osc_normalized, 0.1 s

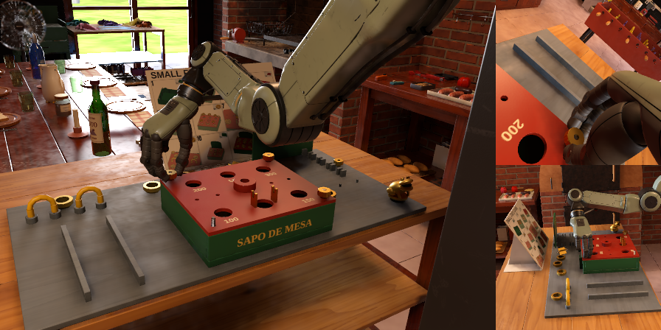R 632 208 113, 0 -1 -100, -36 93 -1, 19, tips 19 36 149, 31 75 150, 8 74 150, -13 48 77. Base. Camera -285 308 522, 88 -27 -39, -28 -96 3

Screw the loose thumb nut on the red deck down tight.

[0.000, 0.000, 0.000, 0.003, -0.005, -0.252, 0.92, 0.000, 0.000, 0.000, 0.000, 0.000, 0.000, 0.000, 0.000, 0.000, 0.000, 0.000, -0.012, 0.000, 0.000, 0.000]
